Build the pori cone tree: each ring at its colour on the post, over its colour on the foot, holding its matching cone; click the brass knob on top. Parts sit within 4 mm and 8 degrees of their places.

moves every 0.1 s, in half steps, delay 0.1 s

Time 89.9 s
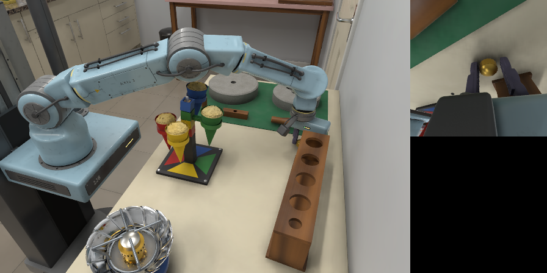C537 R566642423500600500582500443035e489565413

hold
R500500500
R500500500500500500465
hold
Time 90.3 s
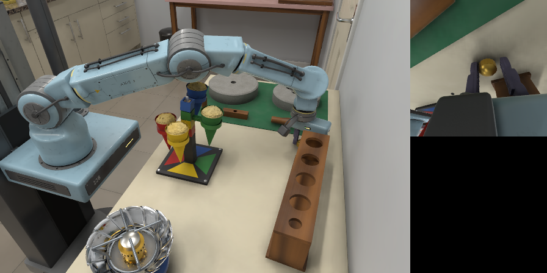C537 R566642422500600500582500443035e489565413

R500500500
hold
hold
hold
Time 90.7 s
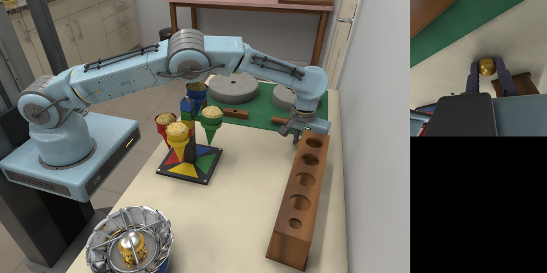C537 R566642422500600500582500443027e489565413

R500498500
R500484500
R500468500
R500458500
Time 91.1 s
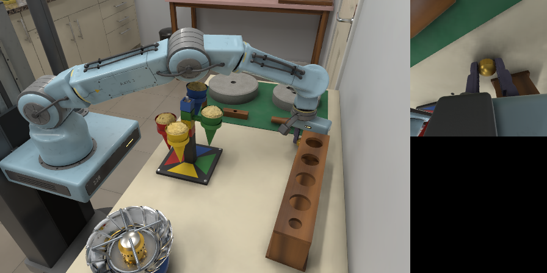C537 R566639422500600500582500443027e489565413

R498460499
R498476499
hold
R502500501
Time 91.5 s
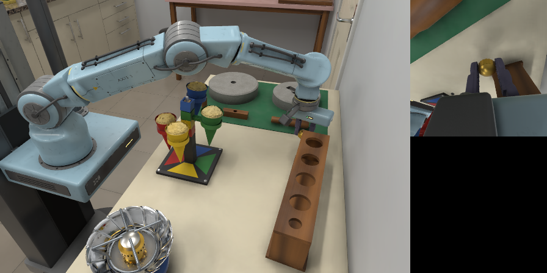C537 R566633422500600500582500443027e487561413

hold
hold
R498482499
R498458499
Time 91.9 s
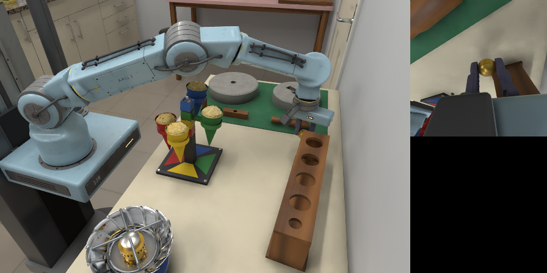C537 R566632423500600500582500443027e487561413

R494424498
R487400499
R463388495
R437398491
